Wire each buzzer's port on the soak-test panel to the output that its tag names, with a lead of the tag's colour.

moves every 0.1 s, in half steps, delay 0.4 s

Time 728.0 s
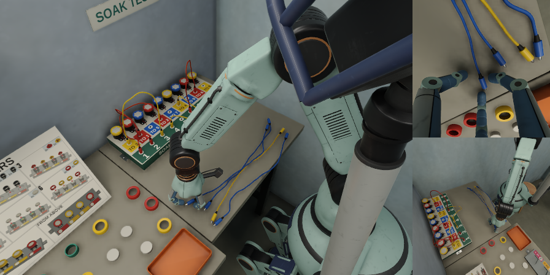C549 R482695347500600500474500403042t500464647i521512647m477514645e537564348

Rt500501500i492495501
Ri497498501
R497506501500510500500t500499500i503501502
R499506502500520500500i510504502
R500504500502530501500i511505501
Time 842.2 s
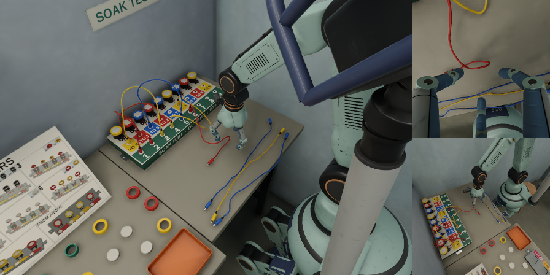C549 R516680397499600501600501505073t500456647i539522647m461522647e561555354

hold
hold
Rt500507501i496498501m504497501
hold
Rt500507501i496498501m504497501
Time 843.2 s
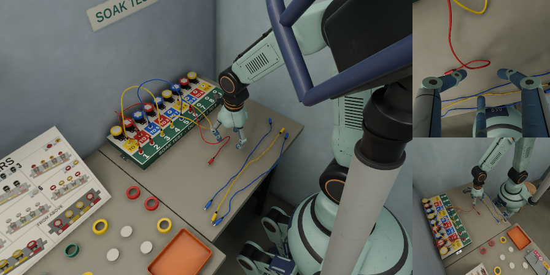C549 R516680397499600501600501505064t500462648i535521647m465520647e561555354

Ri495497500m506497499
Ri495497499m505497499
Ri495497499
Ri496497500
Ri497498500
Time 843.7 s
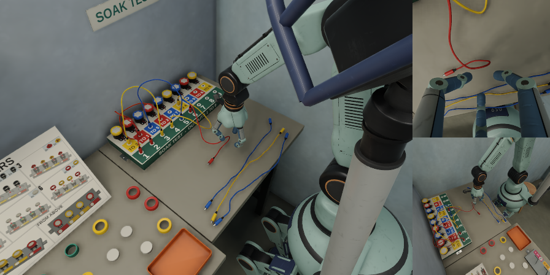C549 R516680397499600501600501505046t500473647i529517647m472516647e561555354

R498500499500490500500
R498500499500480500500
R496502499500472500500
R496502499500464500500
R494500498501462498500
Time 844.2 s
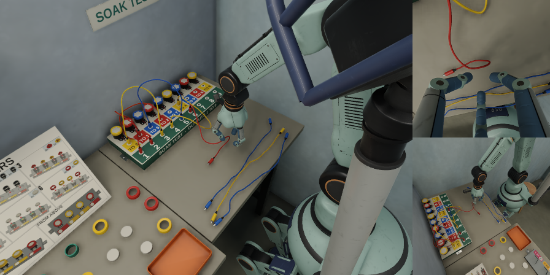C549 R516680397499600501600501505037t500473647i522513647m477513647e561555354

R493500496501462498500
R491502495500462500500
R491502497499462502500
R491502497500462500500
R491502497500462500500
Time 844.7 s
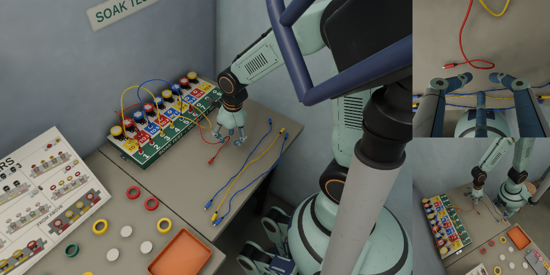C549 R515680397500600501595500532036t500473647i522512647m477513647e561556355

R491502497500464500500
R492502497502464501500
R492502497502462501500
R491500495500462500500
R491500495500462500500
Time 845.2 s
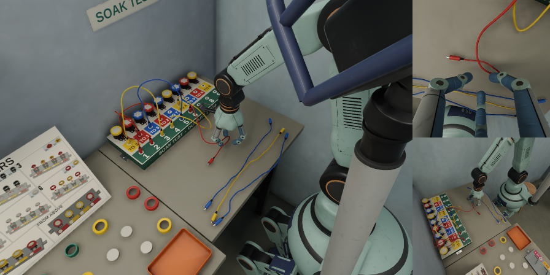C549 R512681396499600500577500564036t500473647i522512647m477513647e559556355

R491502497500462500500
R491502497500462500500
R491502497500464500500
R491502497500464500500
R491502495500462500500
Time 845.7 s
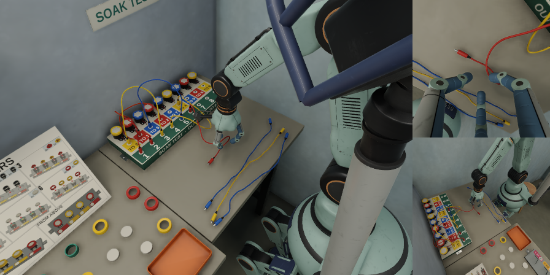C549 R510681395499600501549500587036t500473647i522512647m477513647e559556355

R491502495500462500500
R491502497500462500500
R491502497500462500500
R492502497502462501500
R492500497502462501500
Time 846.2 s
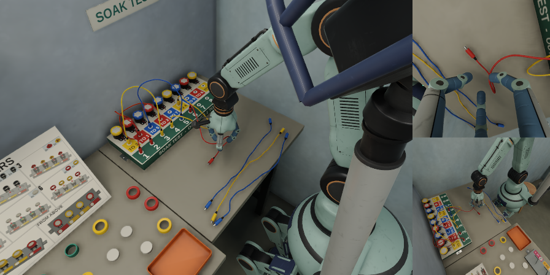C549 R508682394498600500516500599036t500473647i522512647m477513647e557557356

R491500497500464500500
R491502497500464500500
R491502495500462500500
R491502495500462500500
R491502497500462500500
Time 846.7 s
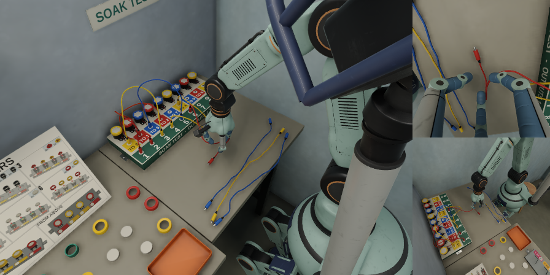C549 R505682393498600500479499598036t500473647i522512647m477513647e556557356

R491502497500464500500
R491502497500462500500
R492502497500462500500
R491502497500462500500
R491500495502462501500
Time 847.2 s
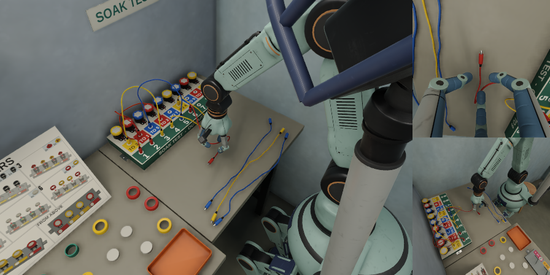C549 R503683392498600500446499584036t500473647i522512647m477513647e555558357

R491500495502464501500
R491502497500464500500
R491502497500462500500
R491502497500462500500
R491502497500462500500
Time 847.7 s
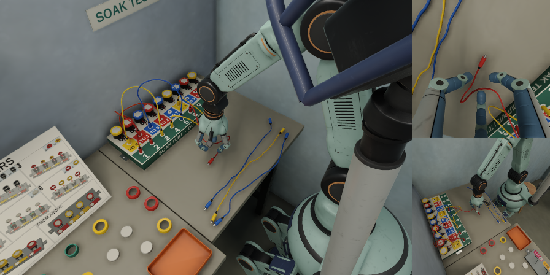C549 R500683391498600499420499559036t500473647i522512647m477513647e553559357

R492502497500462500500
R492502497500464500500
R495500496500468500500
R497500497500476500500
R496500499502486501500
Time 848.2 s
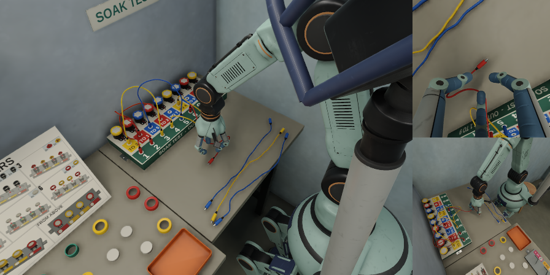C549 R498684390498600499404499528036t500473647i522512647m477513647e551559358

hold
R500500500500500500500
R500500500
hold
hold
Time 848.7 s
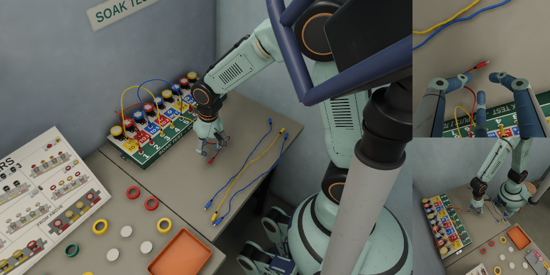C549 R496684389499600499400499502036t500473647i522512647m477513647e551560358

hold
R506510494500506500500
R512522485498510499500
R512532483498510499500
R512538485500510500500
R507532492
R503522497
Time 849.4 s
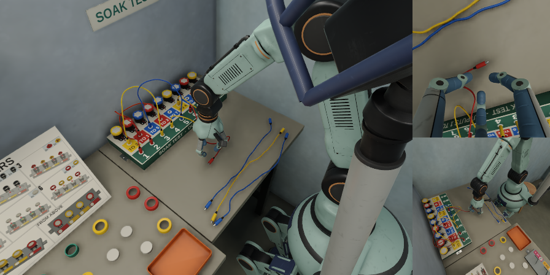C549 R497685389499600499400499504036t500473647i522512647m477513647e550560358

R500510500
hold
R500500500
hold
Rt500501500m501500500
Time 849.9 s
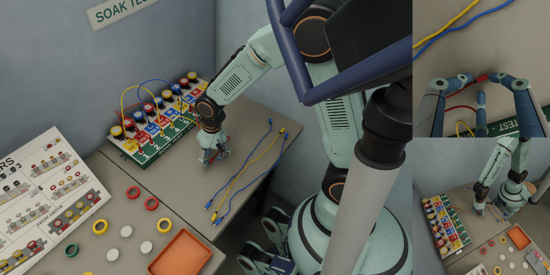C549 R499693386499600498401499510036t500473647i522512647m477513647e547562360

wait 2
Rt500501500
hold
Rm501499500
Rt500501500
hold
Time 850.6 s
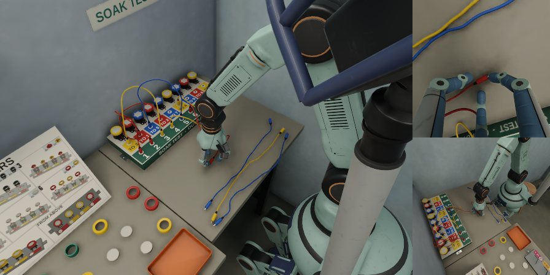C549 R499693386499600498401499510035t500474647i522512647m478513647e547562360

hold
Rt500501500
Rm501500500
hold
Rt500501500
R500502500t500512499m507495501
R500508500m507495501
R500514500t500510500m508495501
R500510500t500504500m507496499
Rt500502500
R500504500i499500499m506497498
Rm508496498
Rt500502499i498500499m510496497
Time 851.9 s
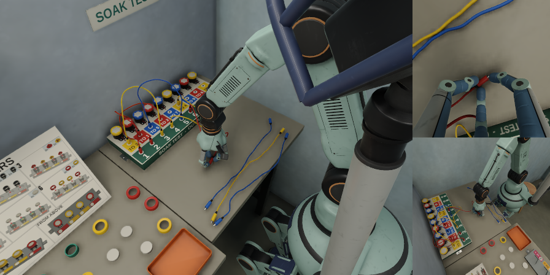C549 R499695386499600498401499510021t500487646i522512647m485508648e546562360

Rt500503499i498499499m510496496
Rt500504499i497499500
Rm508497495
R501502498497500501500t500505498
R500502500494500504500
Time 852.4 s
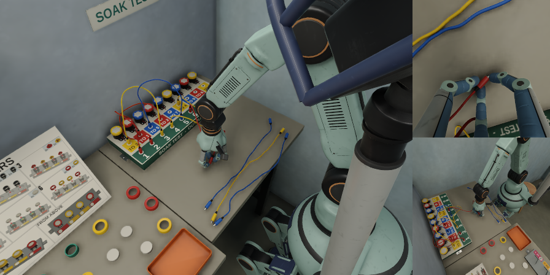C549 R499695386499600498401499510017t500487647i522513646m490506647e546563361

R502502501489500507500
R503500503481500512500
R503498503473500518500
R502498505471500522500
R502498505469500523500
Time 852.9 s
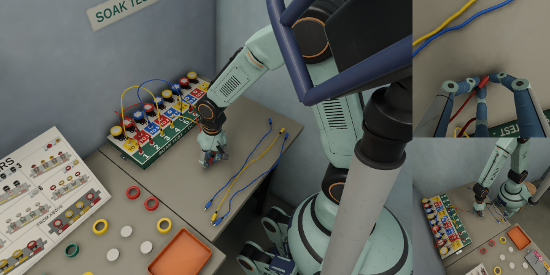C549 R499695386497600496401498510016t500489647i522513647m491507646e546563361

R504500506469500523500t500498500i499499499m497497501
R504500506469500523500i498499498m495496501
R502500505469500523500t500498500i497498498m494495501
R502500505469498523500
R502500505469498523500t500502500m499498500
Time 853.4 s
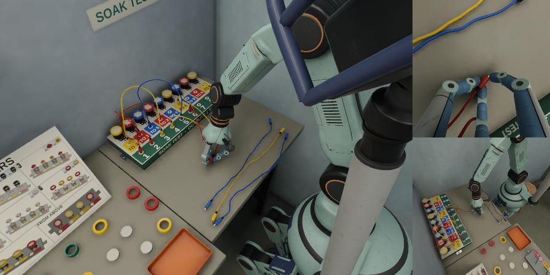C549 R499694386481595473402484513016t500489646i522513647m492507646e548564367

R505502504467500522500t500505500i499499501m502500500
R505502504467500522500
R503502503472500520500t500504499i502501502m506504499
R501502503480500516500t500503497m508504497
R502502501485500512500t500503496i502501500m509503496
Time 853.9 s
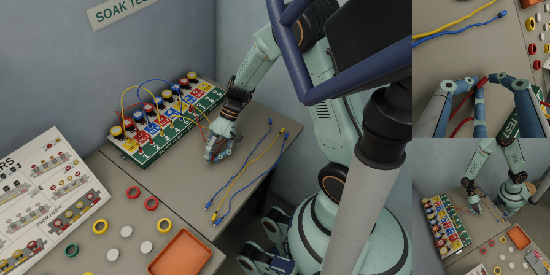C549 R499694386462577448407468519019t500486647i520512646m486503647e547571380

R502500501492500506500t500502496i500500499m508499496
Rt500500498i498499498m505495497
Rt500498500i496498497m500491498
R500502500
hold
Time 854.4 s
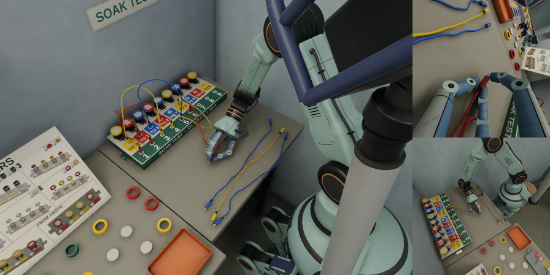C549 R500693387451555433414458528017t500490646i523513648m492510646e546581392

hold
hold
hold
Rt500504502i493495501m493504504
Rt500507502m490505505
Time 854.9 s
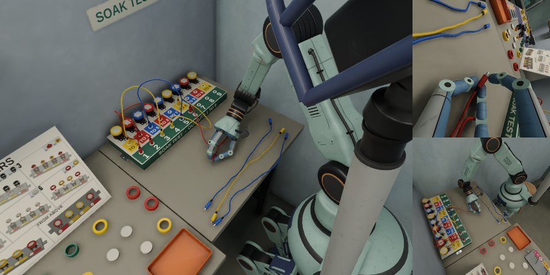C549 R500693387451554432414458529014t500486645i520512645m493504644e546581393

Rt500509501i493495501m489506505
Ri493495501m497502502
Rm503498499
Rt500501498i492494500m506497498
hold
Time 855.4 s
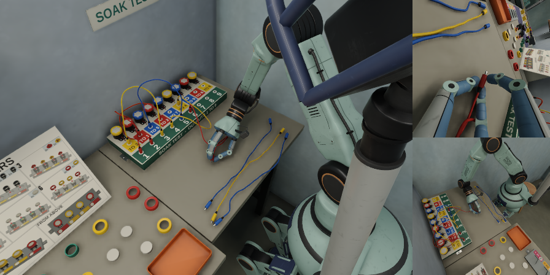C549 R500693387451554432414458529014t500490648i517510647m487507648e546581393

hold
hold
Rt500502499i491495496m507496499
R500498500
R500494500t500506497i486492493m507496496
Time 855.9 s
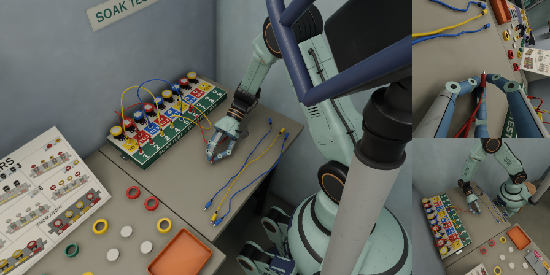C549 R500693387451554432414458529011t500490648i515509651m489507648e546581393

R500488500t500514493i475485486m516491489
R500482500t500522487i467480476m524486480
R500478500t500518490i471482481m519489486
R500472500t500517491i474482482m517490488
R500472500m516491489
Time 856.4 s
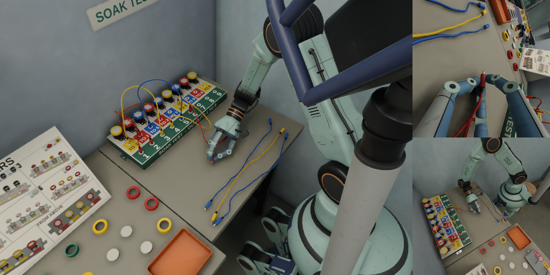C549 R500692387451554432414458529008t500490647i514509650m492505647e546581392

R500474500
R500480500
R500488500
R500494500
hold
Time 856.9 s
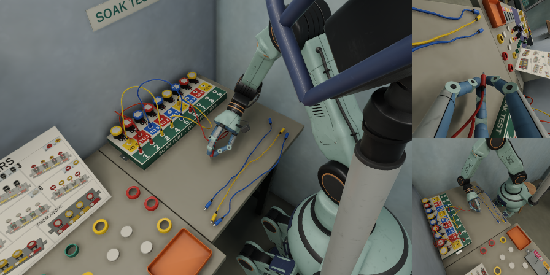C549 R500686387451554432414458529003t500492647i511510650m494503645e548577389

hold
hold
R499494504508494503500
R496488511515486505500
R495478521521482507500
R494470530523478508500
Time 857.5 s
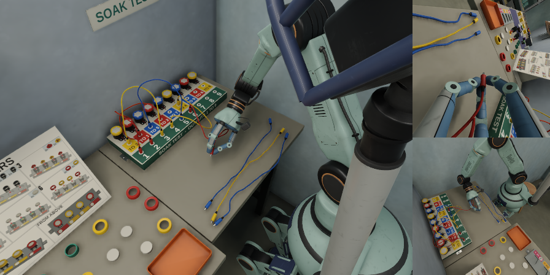C549 R500683387451554432414458529003t500492647i511510650m494503645e549575387

R491460539525476508500
R488452549526476509500
R487446555527478507500
R487440561527476507500
R486438565525476508500
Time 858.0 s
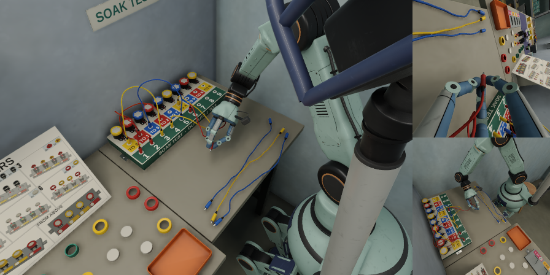C549 R499679391456561434414451511003t500492647i511510650m494503645e550572384

R484440564525478508500t500517490i473481480m517490487
R485444567526478509500t500516491i474482482m516491489
R485446569526476509500
R484452571525476508500t500518489i472480479m518490486
R485458573525478508500t500520488i470479476m521488484
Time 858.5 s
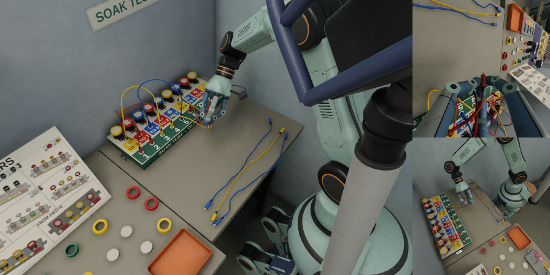C549 R496665407465574442419446479003t500492647i511510650m494503645e551569380

R484464577526478511500t500522487i468478474m523487482
R483468581526478509500t500521487
R482478583526478509500
R482486583526478509500m521488483
R483496585526478509500i476481478
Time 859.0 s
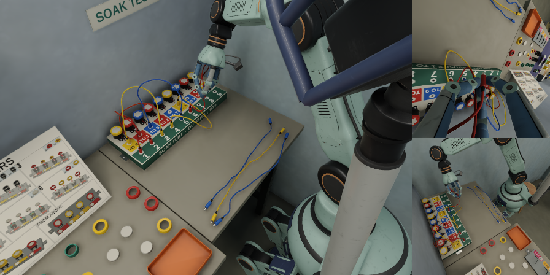C549 R492651427471584454431448449003t500492646i511510650m495503645e550571383

R482506585525478508500
R483520581526476509500
R483536574526476509500
R486554561526478509500
R488570542526478509500
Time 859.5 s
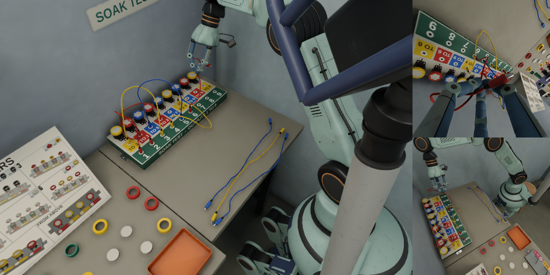C549 R488646450472591469449459424000t500493646i503507647m496501644e547581393

R492574523526478509500
R495572509525480508500
R497560503515488505500
R497548501508496503500
R497534501
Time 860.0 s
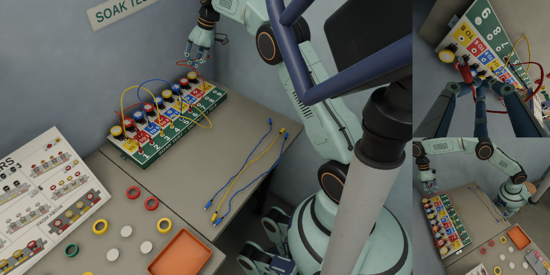C549 R483657469469594485471476407000t500493646i503507647m496501644e544592401

R500522500
R500510500
hold
hold
R500500500
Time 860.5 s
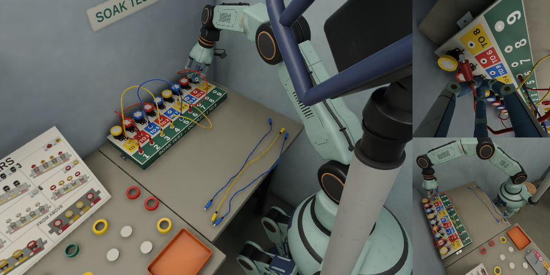C549 R482672470466594493482486403000t500493646i503507647m496501644e543591400

hold
hold
R504492495498508499500
R508482490497518497500
R515466482496526494500
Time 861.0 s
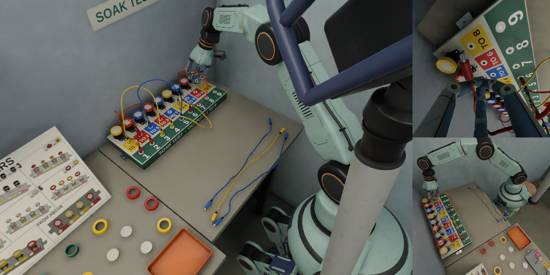C549 R482674470466594493481486403000t500493646i503507647m496501644e543591400

R521454471496530494500
R529452457496532494500
R533456446496532494500
R535464436494532494500
R534474431494532494500
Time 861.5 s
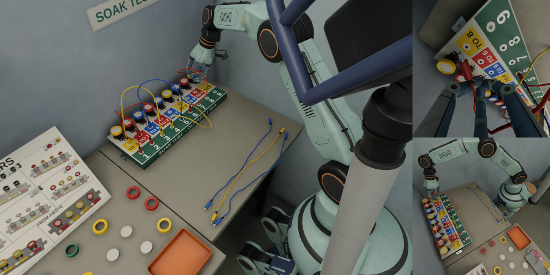C549 R484670468468594495469485406000t500493646i503507647m496501644e544587397

R533484429494532494500
R532492426494532494500
R530498424494532494500
R529500423494532494500
R527502422494532494500
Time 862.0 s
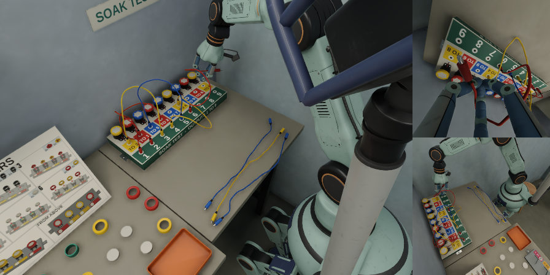C549 R493659453472596501442484421000t500493646i503507647m496501644e551570381

R524504424496532494500
R517506421494532494500
R510510421494532494500
R502516420494532494500
R494518420494532494500
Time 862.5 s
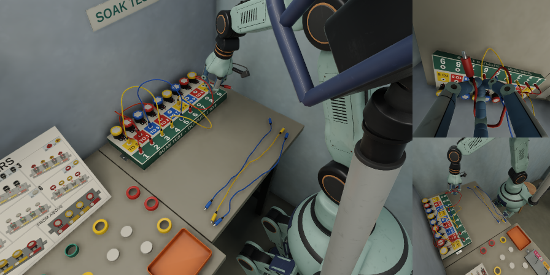C549 R501658433478597504419484443000t500493646i503507647m496501644e558559364

R487522421494532494500
R481524426493532496500
R476526428493534496500
R475526426493534496500i476481478
R472526427493532496500
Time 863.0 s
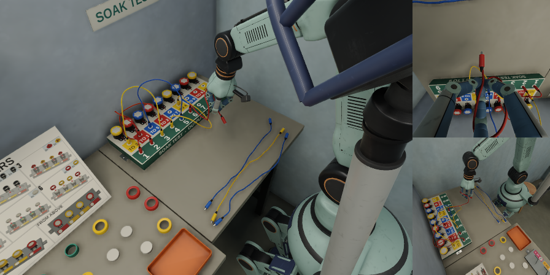C549 R503662411485599506405487471000t500493646i503507647m496501644e564554353

R472528427493534496500
R472530429494534494500
R473532431494532494500
R475538432493532496500
R475544437495532496500
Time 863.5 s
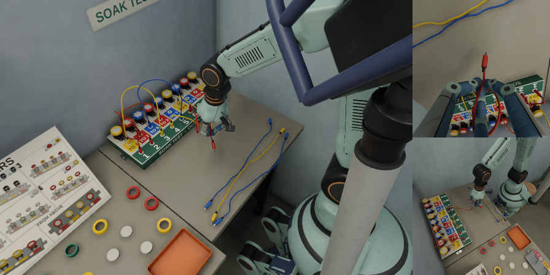C549 R497668391492600505400492501000t500493646i503507647m496501644e563554351

R479552444495528496500
R481560449494522498500
R485562463496512499500
R491556476
R494542487
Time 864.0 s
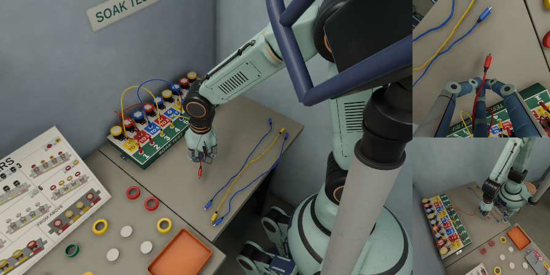C549 R490678372499600502405498532000t500493646i503507647m496501644e554557352

R498526495
R499512497
hold
hold
hold
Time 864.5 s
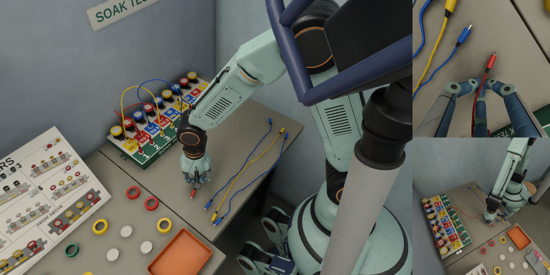C549 R487693363501600500409500542000t500493646i503507647m496501644e541563353

R502500507t500526482i471478471m526486477
R502500513t500527481i470477469m527486475
R504500520500502500500m528485475
R504502525i470477469
R505502523m528486475
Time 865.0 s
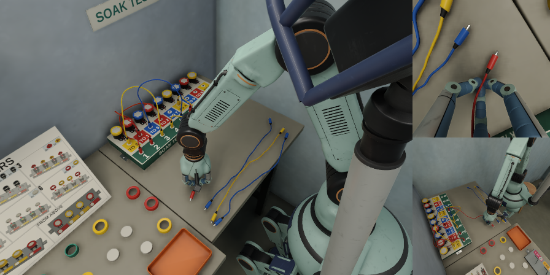C549 R487695363500600500409500541000t500493646i503507647m496501644e540563353

R503500516
R502500507
hold
hold
R500500500
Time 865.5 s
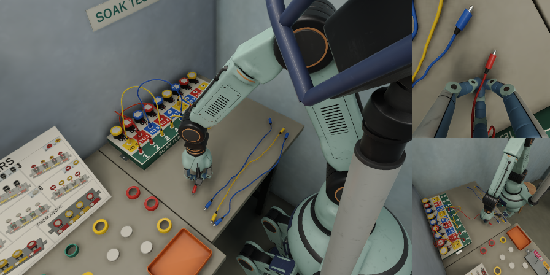C549 R488695368500600500409500542000t500493646i502507646m496500643e540564355

hold
hold
hold
Rt500511491i485486485m512495492
Rt500491498i510500500m494506500
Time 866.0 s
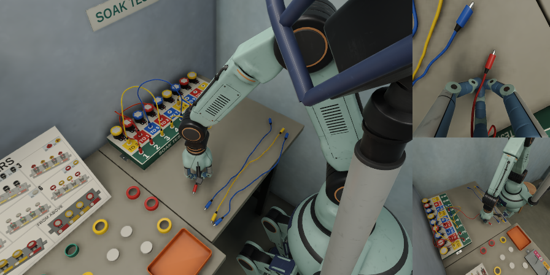C549 R488695369500600500409500542000t500493646i502507646m496500643e541564355

Rt500490498m493506500
Rt500487501i509501500m492508502
Rt500482502i508504499m489508503
Rt500481502i509505500m488507503
Rt500481501i510506501m488507503
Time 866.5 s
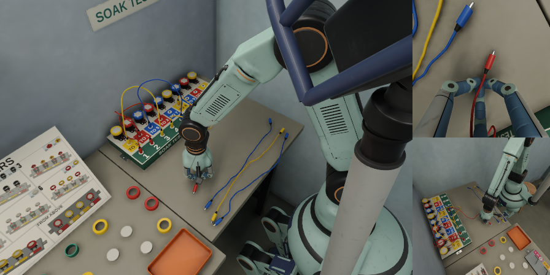C549 R488695369500600500409500542001t500489645i506506646m494501642e541564355

Rt500480500i512507502m488507502
Rt500480499i512507501m488507501
Rt500480498i512507501m488507501
Rt500492499i512507500m488507500
Rt500502501i513507500m487507500
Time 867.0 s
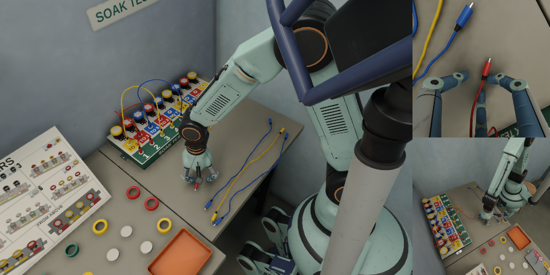C549 R488695369500600500409500542039t500463647i519511646m479512646e541564355

Rt500507501i511506499m487507499
Ri508504500m486508499
Rt500503500i505503500m487507498
Ri502501500m497502500
R500498500i502501500m504498500
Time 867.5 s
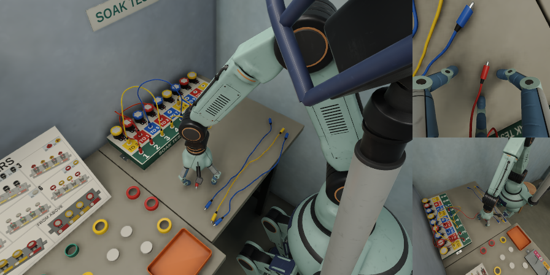C549 R488695369500600500409500542076t500447646i536521647m463522647e541564355

R500496500i501501500m507496501
R499492497500498500500
R498486493500496500500i499500500
R498480489500490500500
R496476486500478500500
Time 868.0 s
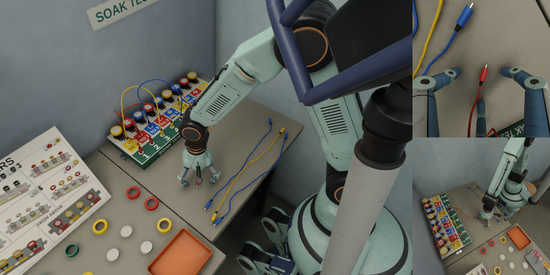C549 R488695369500600500409500542085t500451646i543524647m454527646e541564355

R494474481500468500500
R489476475500464500500
R489480475500464500500
R490486480500464500500
R491490482500466500500
